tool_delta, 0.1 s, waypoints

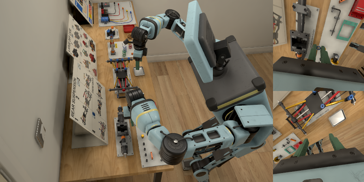R 19 973 1137, -1 100 0, 21 0 98, 70. L -4 1059 760, 1 100 0, 99 0 13, 15. Base. Camera 1147, 0 73 68, 100 0 0

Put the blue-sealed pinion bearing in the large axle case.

R500500500 L495454500500501500495 B500500500
